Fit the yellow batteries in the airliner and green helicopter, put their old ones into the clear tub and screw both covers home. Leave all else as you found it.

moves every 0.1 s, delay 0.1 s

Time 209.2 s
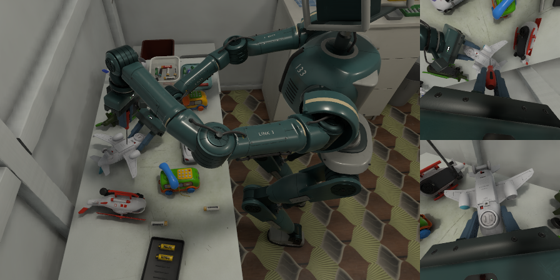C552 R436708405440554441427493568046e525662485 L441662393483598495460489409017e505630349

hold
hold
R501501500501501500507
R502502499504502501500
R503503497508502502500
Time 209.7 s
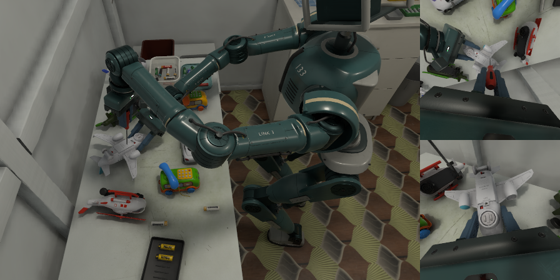C552 R436708405439555443428491568047e525660485 L441662393483598495460489409017e505630349

R505504497510502502500
R505504497511503502500
R504503497510503502500
R504503498509503502500
R503502499506502502500
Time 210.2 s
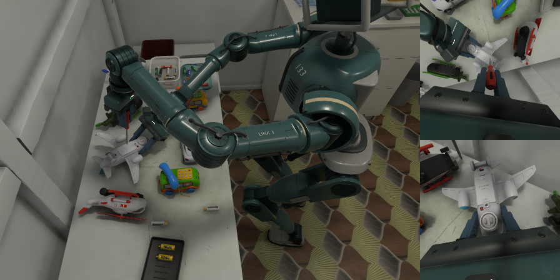C552 R438711404433561457432474569047e525655480 L441662393483598495460489409017e505630349

hold
R500500500501500500500
hold
hold
R500500500500500500515
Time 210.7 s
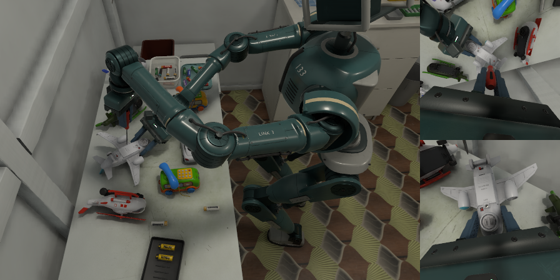C552 R439711404432562461433471569047e525655479 L441662393483598495460489409017e505630349

R500500500500500500511
hold
hold
R502499500
R503496501
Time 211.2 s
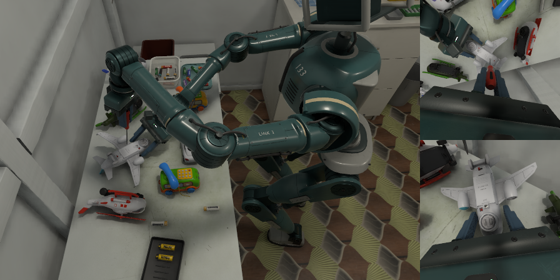C552 R439711403432562461433471569058e524654479 L441662393483598495460489409017e505630349

R505490503
R509482504
R512474506
R514469507e499474519 Le500499500
R512471506
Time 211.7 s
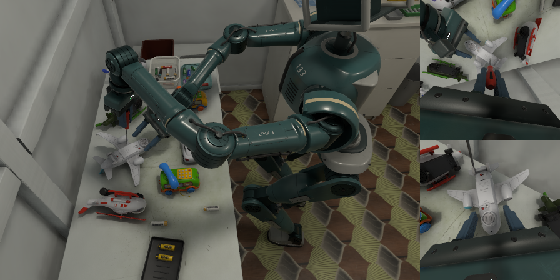C552 R444701406432562461434470569058e523645488 L441662393483598495460489409017e505630349

R508479504
R505488503
R502495501
hold
hold
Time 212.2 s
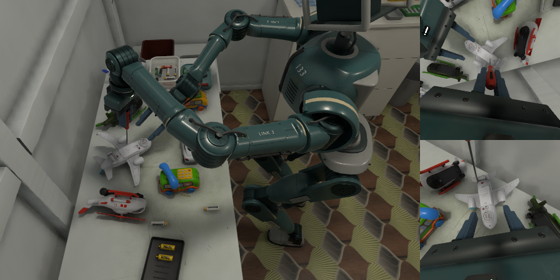C552 R447693408432562461434470569058e524641491 L441662394483598495460489409017e505630349

hold
R500498500 L500497500
R500491500e500490499 L500491500e500490500
R500483500e500482499 L500483500e500482500
R500480500e500480499 L500480500e500480500
